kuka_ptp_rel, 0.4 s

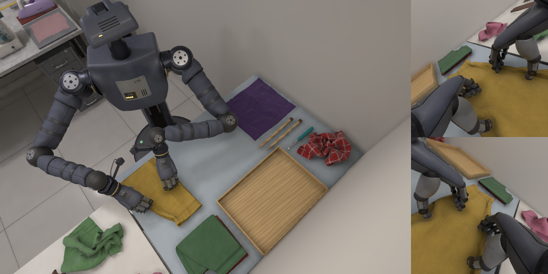R joints 63 43 -69 104 71 -57 16, 531 -75 820, -10 15 -98, 72 70 3, 65, tips 15 7 124, 21 87 125, 4 87 125, -12 87 121, -28 89 109. L joints 57 27 -72 122 25 -99 91, 477 28 819, 6 -17 -98, -99 -16 -3, 65, tips 15 -7 124, 21 -87 126, 4 -87 125, -13 -87 122, -28 -89 109. Torso joints 586. Base. Camera 871 203 1835, -48 4 -88, 23 97 -8

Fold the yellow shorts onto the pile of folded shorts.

R: PTP_REL {A1 -0.23, A2 -0.09, A3 -0.07, A4 -0.30, A5 -0.06, A6 0.23, A7 -0.24}
R: GRIP(63.1)
R: SET_thumb({thumb_x -0.1, thumb_y 3.0, thumb_z 0.0})
R: SET_index({index_x 0.0, index_y -3.1, index_z 0.0})
R: SET_middle({middle_x -0.9, middle_y -2.1, middle_z -0.1})
R: SET_ring({ring_x -0.1, ring_y -1.6, ring_z 0.9})
R: SET_little({little_x 0.0, little_y -1.5, little_z -0.1})
L: PTP_REL {A1 -0.25, A2 0.04, A3 -0.25, A4 -0.21, A5 -0.48, A6 0.41, A7 0.05}
L: GRIP(63.1)
L: SET_thumb({thumb_x 0.0, thumb_y -3.0, thumb_z 1.0})
L: SET_index({index_x 0.0, index_y 1.8, index_z 0.0})
L: SET_middle({middle_x 0.0, middle_y 2.1, middle_z 0.5})
L: SET_ring({ring_x 0.5, ring_y 2.7, ring_z 0.0})
L: SET_little({little_x 0.4, little_y 2.5, little_z 0.0})
